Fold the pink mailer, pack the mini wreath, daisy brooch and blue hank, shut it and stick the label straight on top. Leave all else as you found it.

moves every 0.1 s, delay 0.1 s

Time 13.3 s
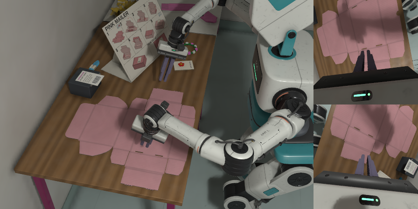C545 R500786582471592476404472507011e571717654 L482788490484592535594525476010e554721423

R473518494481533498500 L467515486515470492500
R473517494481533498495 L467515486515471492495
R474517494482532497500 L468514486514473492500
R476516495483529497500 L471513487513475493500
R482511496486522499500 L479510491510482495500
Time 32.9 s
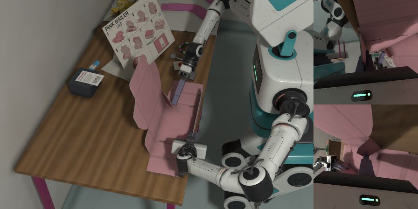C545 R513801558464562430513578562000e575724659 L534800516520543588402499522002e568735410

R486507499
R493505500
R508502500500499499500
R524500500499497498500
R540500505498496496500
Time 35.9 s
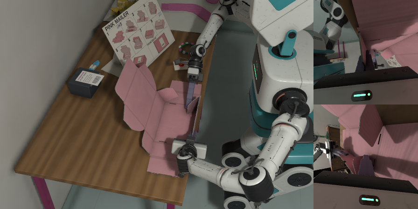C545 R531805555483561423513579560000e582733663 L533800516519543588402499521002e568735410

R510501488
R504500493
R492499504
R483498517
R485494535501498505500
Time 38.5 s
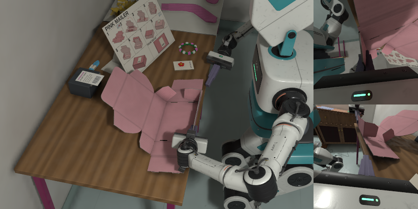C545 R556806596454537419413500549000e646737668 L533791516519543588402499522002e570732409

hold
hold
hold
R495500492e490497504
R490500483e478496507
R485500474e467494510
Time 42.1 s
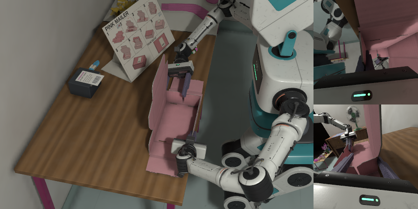C545 R513793563477525406412536531094e581736662 L533800516520543588403499522002e567735410

R499505497505502501500 L501506500
R500503497506500499500
R500501497508499498500
R500500497512498498500
R499499499516499497500
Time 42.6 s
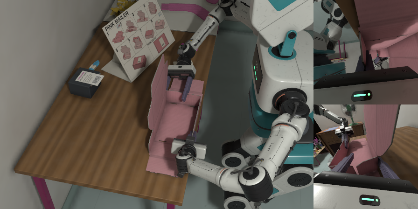C545 R513796561473534410412530538094e581734663 L533800516520543588403499523002e567735410

R497500504518507494500
R496500508516514493500
R497499507510510496500
Re500491498
R499501501500501499500e503507505
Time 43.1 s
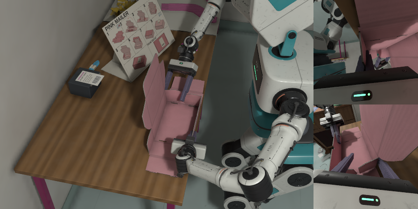C545 R512795563467559426420524555094e577712657 L533800516520543588403499523002e567735411

Re504510506
Re504509505
Re504510505
Re504510505
Re504509504
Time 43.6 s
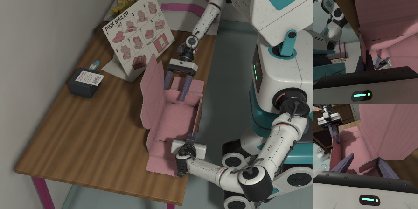C545 R512796564466559427421525556094e578716660 L533800516520543588403499523002e567735411

Re505512505
Re506514506
Re505515505
Re505515505
Re506517505
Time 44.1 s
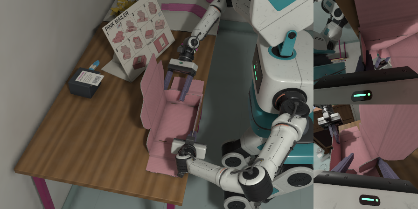C545 R512796564466559427421525556094e581723662 L533800516520543588403499523002e567735411

Re506518504 Le500503500
Re506518504 Le500502500
Re506519503 Le499503501
Re506520502
Re506518502
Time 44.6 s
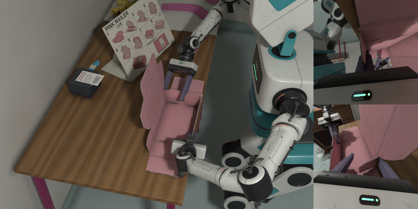C545 R512796564467559427421525556094e584733664 L533800516520543588403499523002e567735411

Re506519501
Re506522500
Re506520500
Re505518499
Re505520498
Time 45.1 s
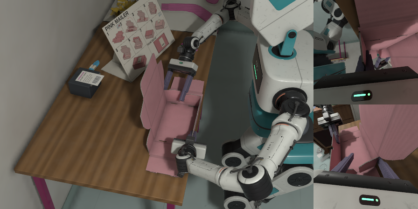C545 R512796564467559427421525556094e587744665 L533800516520543588403499523002e567734411

Re505521497
R500500500501500500500e505521496
R502501502505507496500e502512497
R505501505509516490500
R509500506510522487500
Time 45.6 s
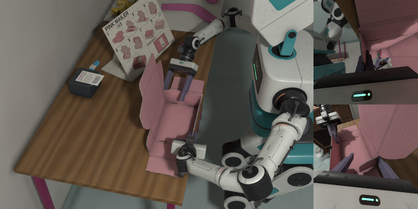C545 R512796564465563431424524560094e590753663 L533800516520543588403499523002e567734411

R513502506509527484500
R514503504506530482485
R515503499503530482500
R516503496500530482473
R516504495499529483500
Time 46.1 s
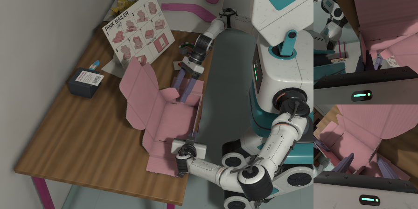C545 R520797566460583460472530591093e581752659 L533800516520543588403499522002e567734411

R514505495500526485481
R510504495503520488500
R506505496508513491486
R502505496513505494500
R500507497515501495494
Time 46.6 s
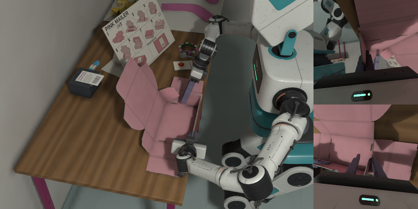C545 R526799564468593481520526594041e567755647 L533800516520543588403499522002e567734411

R500510500516500496500e475491471
R500513503513500497494e483491479
R500515504508500498500e493498490
R501513504503500499477
R501506503
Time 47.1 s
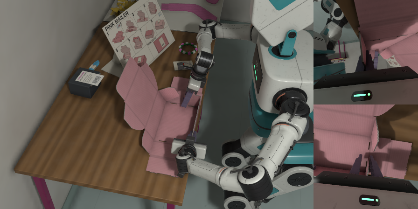C545 R527804564475597505522501598029e556752634 L533800516520543588403499522002e567734411

R500501503
R500500501500500500500
R500499501
R500498501
R500498501
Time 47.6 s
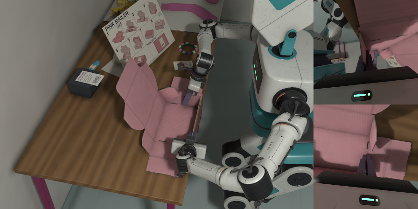C545 R527806566475597505522500598004e557752635 L533800516520543588403499522002e567734411

R500498501
R500498500
hold
hold
hold
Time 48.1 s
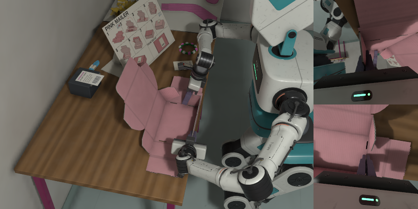C545 R527805566475597506522500598003e556752635 L533800516520542589403499522002e567735411

R500499500500500500517
hold
hold
hold
hold
R499501500
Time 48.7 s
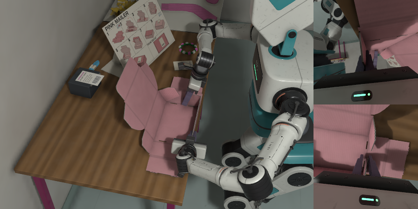C545 R527805566474596506522500598020e556752635 L533800516520543588402499522002e567734411

R499496500e499494503
R499486500e496483503
R500473501498498500500e498476507
R500459503496495501500e503473514
R500464509492487502495e519478533
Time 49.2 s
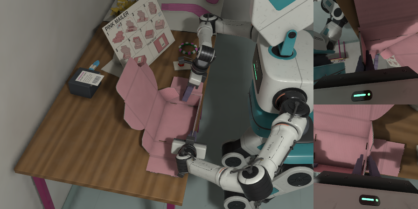C545 R527796567474596503520502598020e556745637 L533800516520543588402499522002e567734411

R501486517485477504500
R503500522480471506491
R506502522480471507500
R509500521481472507497
R512500521484475510500
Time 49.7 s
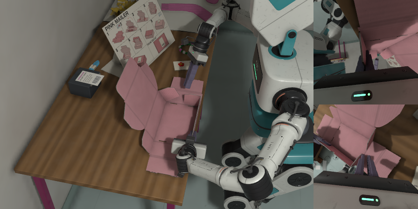C545 R530789576473588461473532591007e583742663 L533800516520543588402499522002e567734411

R515501521487479513500
R518502520489481514500
R519502518491485515500
R520503516493488516500
R521503515494489517503
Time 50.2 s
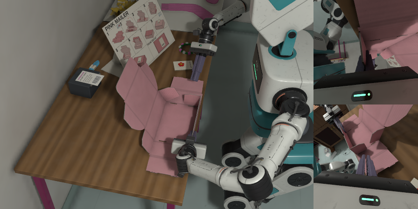C545 R539790587472569433435538566007e618733673 L533800516519543588402499522002e567734411

R521504515494490517493
R523505513495492518500e534485494 L501503500
R524507512495494519500e534492493 L501500500
R524507511496494519500e530497493 L501496500
R521514507497495519500 L501490500e505500498
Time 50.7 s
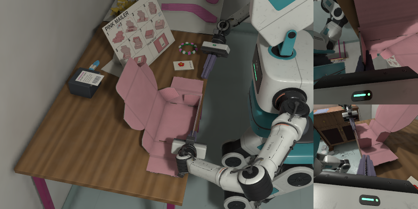C545 R552793595461550422417518553000e638723670 L533800516520543588402499522002e567734411

R516525500497498518500 L500484500
R509530497499499513500 L500483500
R502527498 L500484500
R499517500 L500490500
R499507500500500500500
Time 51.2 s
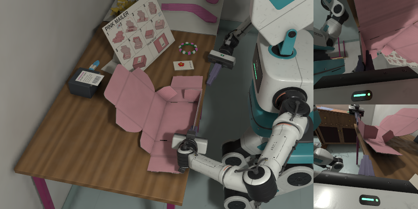C545 R557805596453537420414500550000e641728670 L533792516519543588402500522002e570732409

hold
hold
R500500499
R496500493
R492500486
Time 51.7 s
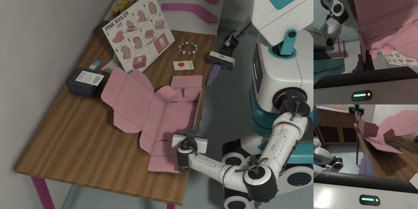C545 R557806596453537420414500550000e639729670 L533792516519543588402499522002e570732409

R488500480
R486500476
R486500475
R486500476500500500510
R484496480498498498507 L500503500
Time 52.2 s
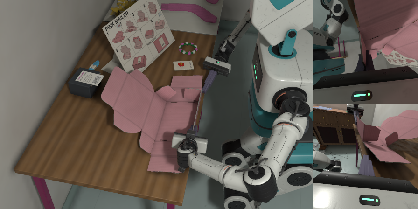C545 R550806583454537420413500550000e629732672 L533792516519543588402500522002e570732409

R482492485496495496513 L500507500
R479490490495494494500 L500512500
R477489493494495493518e474506498 L500514500
R473489495492498491500 L500515500
R470490495492501490516 L500515500
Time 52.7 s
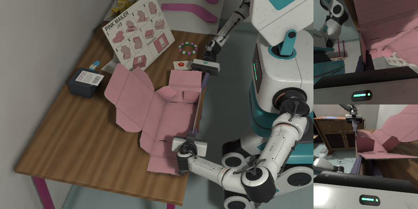C545 R538801577464534413410513542028e613735673 L533797516519541589402499521002e569734409

R467490496492502489500 L502514499
R466491497492502489521 L503512499
R464493499493502489500 L503508500
R464495500493501489512
R469497501494500490500
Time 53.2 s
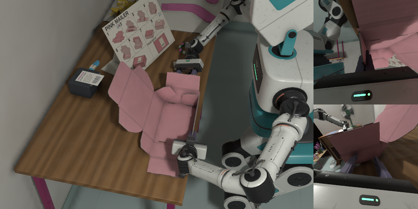C545 R520797575470528409416538539075e597737669 L533800516518542589402499520002e569736410

R477498500496501493500e478499491
R487499500498501497500e488497495
R495500500e498501499
Re502500501
Le495499503
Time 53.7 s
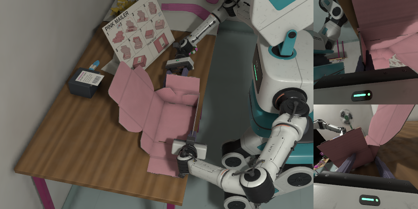C545 R512796576473525407420547537077e587737665 L533800516518542589402499520002e568736410

hold
hold
R491499500499499497513
R481498500498497494531
R474497498497494492500
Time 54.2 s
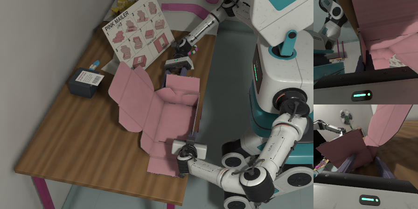C545 R509795576475525407421550535077e585737665 L533800516518542589402499520002e568736410

R473497495496491491500
R479496489496489491500
R489496485497489492496
R502496487498493497500
R511496491499497503492
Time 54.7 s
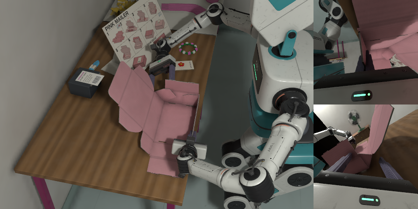C545 R500793571496521402424563517106e566740651 L533800516518542589402499520002e568735410

R517497493500499506500 L502507500
R518497491501500506496
R519498490501500505500
R519499490500500505500
R513500492500500504500e513503509
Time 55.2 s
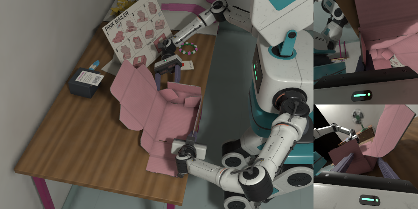C545 R507790570495520402418556515095e571738655 L534800515521543588403499523002e567735411

R507502493501500502500e510511506
Re511517505
Re511518504
Re508517502
Re508519501
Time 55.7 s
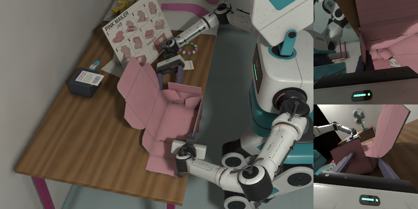C545 R509790569495521402417554516095e576744658 L534800515521543588403499524002e567735411

Re510519501
Re509518500
Re509519499
Re509519498
Re508519497
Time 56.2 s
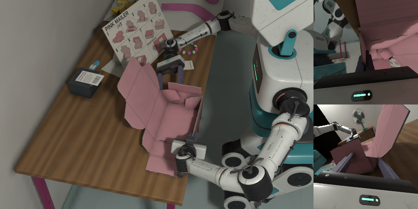C545 R509790569495521402417554516095e580754658 L534800515521543588403499524002e567735411

Re508520496
Re508521495
Re508521494
Re507521492
Re507521491
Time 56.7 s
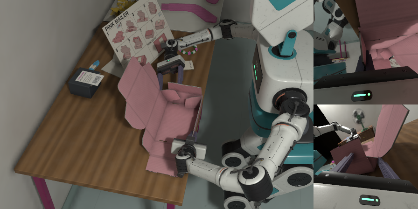C545 R509790569495520402417554515095e584765656 L534800515521543588403499524002e567735411

Re507522489
R505502494501501502497e510517493
R511501491501502505500e516509502
R512503487502504508500
R508507484504506510500
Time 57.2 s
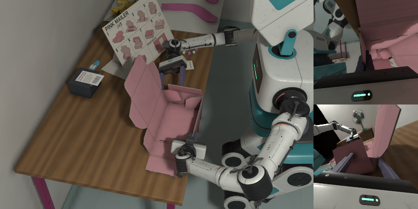C545 R512790568491521403415550518095e589773652 L534800515522543587403499524002e567735411

R504511485505508510500
R501513488505508509500
R500517491505507508500
R500520489506506507500
R501521489509504505500
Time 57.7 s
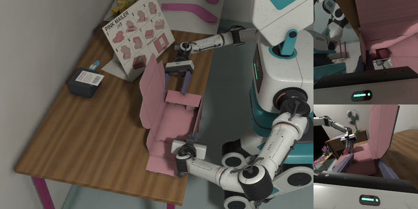C545 R513791564476521405412537531093e598774656 L534800515521543588403499524002e567735411

R501521491512502503500
R501520492515501502500
R501520492519500501500
R500520495523502499500
R499519499525507497500
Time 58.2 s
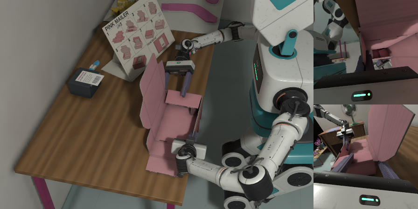C545 R512791562475537410413533537094e596770658 L534800515521543588403499524002e567735411

R499518504524514495500
R501516509523520494500
R505516512522523491500
R510516511518526487500e487496495
R515516509515528484488e482505489
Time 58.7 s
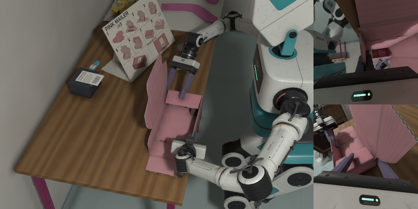C545 R513792564462568438437530571093e589757662 L534800515521543588403500524002e566735411

R518516505510529483500e478510483
R521517499507529482476
R522519498505529481500
R522521499504527480487
R523521495506521482500
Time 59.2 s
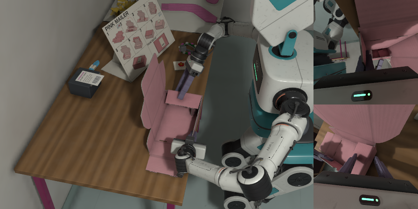C545 R520793564459584465497538593060e578761654 L534800515522543587403500524002e566735411

R521524497510515484485
R519526495515506486500e469500468
R515531497521499488488e467491468
R515536498523496488500e469488468
R498501500500500500500e500500500 L498501500500500500500
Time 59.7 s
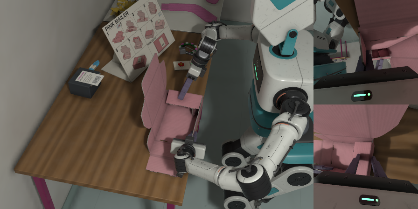C545 R523792563464593488524521595045e563758641 L534800516523543587403501525002e566735412

R498502500495500500500e509508508
R498504499501499500503
hold
R501504497501498499500
R501504497
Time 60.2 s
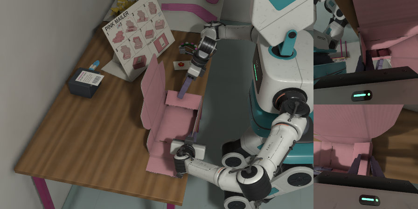C545 R522791564464592487525523594044e562758640 L534800515523543587403501525002e566735411

hold
hold
hold
hold
hold
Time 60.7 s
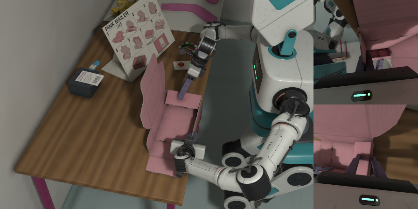C545 R522791563464592487524523594046e562758640 L534800515523543587403501525002e566735411

hold
R500502501499494500496 L501502501
R498502502497488501505 L501503500500500500500
R497502504496483501500 L501504500501500501500
R496502504496480501517
R495502505496479502500 L501505500500501500500
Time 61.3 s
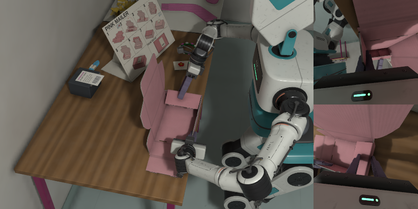C545 R521792564466592478509527596043e566757645 L534800515521543588403499524002e567735411

R495502505496478502519 L501506500500501501500
R494502505496478505500
R493502505495479510521
R491503506495481516500
R489504504493482520504
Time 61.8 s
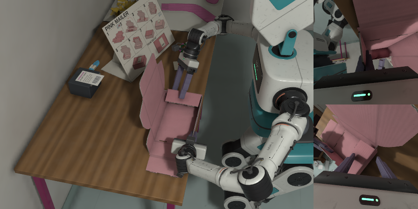C545 R518792567472586457468534589095e577757655 L534800515521543588403497525002e567735411

R488504501491481518500
R488504498489480515500
R489505495487481513500
R491505495486482512500 L500506500
R493504495485484510500
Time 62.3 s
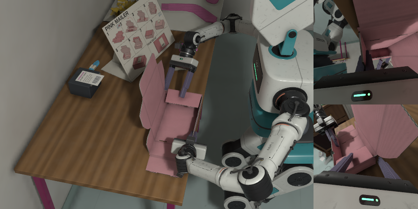C545 R513793566469564430429534562099e591761661 L534800515521543588403497525002e567735411

R497504495485487508495
R502503496486491506500
R508503496489494504487
R513503496492496502500
R513502495493497500500
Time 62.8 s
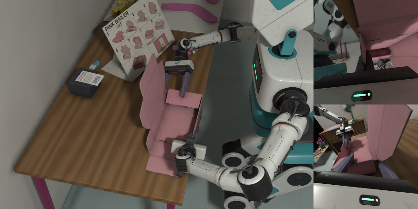C545 R512793563479537410414537535087e594771657 L534800515522543587403497525002e567735411

R510501496
hold
hold
hold
R502502495498500500500
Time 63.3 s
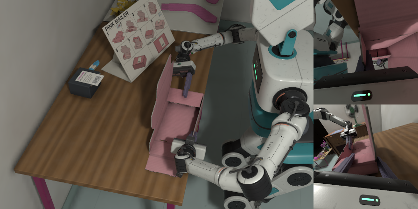C545 R515793563480531407413538532086e597773656 L534800515523543587404498526002e566735411

R502503494496503501504
R503506492496505502500
R503509491498505503503
R504511492501502503500
R505512494504500503500
